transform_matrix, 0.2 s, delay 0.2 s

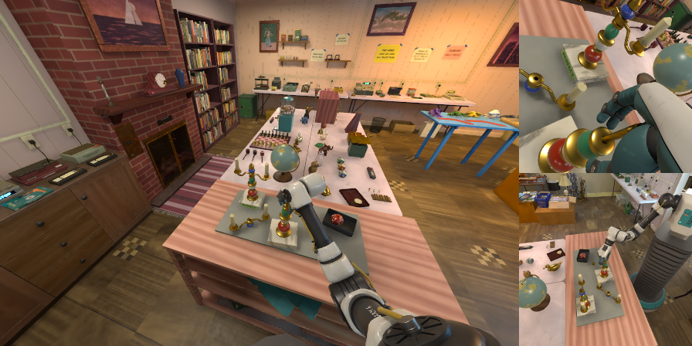R 519 -345 999, 0 1 -100, 100 0 0, 43, tips 14 17 125, 24 75 126, 7 75 126, -10 42 57, -22 41 52. Base. Camera 74 -38 1556, 75 -31 -58, -38 -93 0
matrix: 0.003 1.000 -0.001 0.519 1.000 -0.003 0.006 -0.345 0.006 -0.001 -1.000 0.999; gripper: 0.043; thumb: 0.014 0.017 0.125; index: 0.024 0.075 0.126; middle: 0.007 0.075 0.126; ring: -0.010 0.042 0.057; little: -0.022 0.041 0.052
base: 0.000 0.000 0.000

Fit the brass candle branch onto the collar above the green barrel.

matrix: 0.004 1.000 -0.001 0.519 1.000 -0.004 0.006 -0.345 0.006 -0.001 -1.000 1.012; gripper: 0.048; thumb: 0.015 0.015 0.124; index: 0.024 0.079 0.126; middle: 0.007 0.079 0.126; ring: -0.010 0.040 0.063; little: -0.021 0.039 0.058
